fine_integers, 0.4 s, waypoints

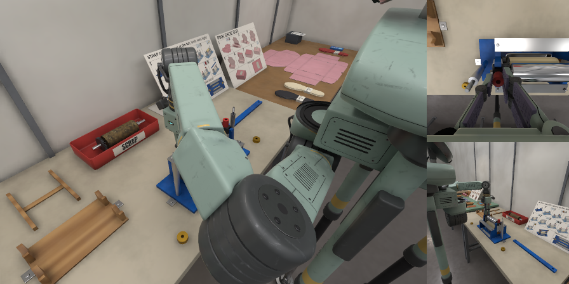R 520 131 957, 0 0 -100, -1 -100 0, 19. Base. Camera 195 463 1385, 44 -62 -65, -81 -59 3
51989,13054,95702,-31368,183,30,1894,0,0,0

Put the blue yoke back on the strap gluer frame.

51992,13056,95615,-31379,189,18,3145,-3,9,0
